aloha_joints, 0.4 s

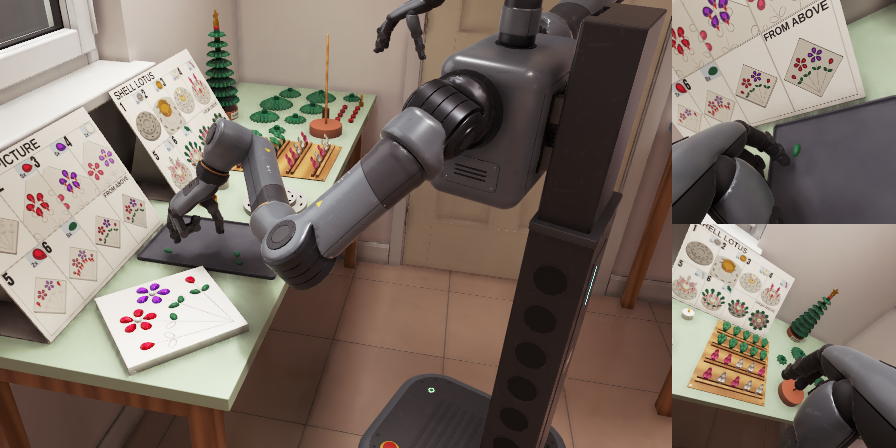R joints 69 131 -55 130 -71 56 -155, 419 -298 1096, 0 1 -100, 100 0 0, 96, tips 17 -13 122, 29 106 123, 6 107 125, -18 107 121. L joints 22 49 -33 110 25 -98 92, 552 295 811, -9 -13 -99, -61 -78 16, 49, tips 17 -1 123, 28 -90 125, 6 -44 75, -13 -40 67. Torso joints 601. Camera -251 1021 1455, 46 -73 -50, -83 -55 3
[0.376, 0.863, -0.580, 1.925, 0.443, -1.706, 1.604, 0.51, 0.017, -0.001, 0.123, 0.028, -0.090, 0.125, 0.006, -0.044, 0.075, -0.013, -0.040, 0.067, 1.199, 2.288, -0.958, 2.261, -1.247, 0.980, -2.711, 1.00, 0.017, -0.013, 0.122, 0.029, 0.106, 0.123, 0.006, 0.107, 0.125, -0.018, 0.107, 0.121, 0.601]

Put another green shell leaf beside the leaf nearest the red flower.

[0.408, 0.808, -0.600, 1.838, 0.367, -1.745, 1.733, 0.25, 0.017, -0.019, 0.107, 0.026, -0.072, 0.109, 0.006, -0.044, 0.075, -0.013, -0.041, 0.066, 1.199, 2.288, -0.958, 2.261, -1.247, 0.980, -2.711, 1.00, 0.017, -0.013, 0.122, 0.029, 0.106, 0.124, 0.006, 0.107, 0.125, -0.018, 0.107, 0.121, 0.601]
